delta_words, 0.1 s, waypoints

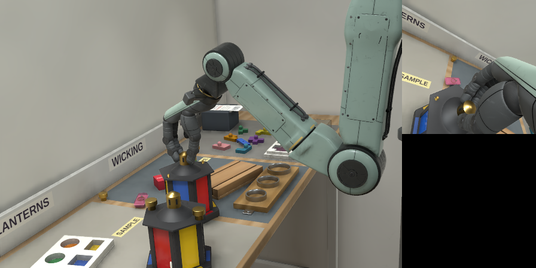R -69 405 1149, -1 100 2, -71 -2 70, 18, tips 20 37 148, 31 74 149, 8 76 150, -14 51 68. Base. Camera 562, -2 29 96, 100 8 0

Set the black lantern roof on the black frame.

R right 1 down 2 open 3t500499500i500501500m500501500r500499501 B500500501
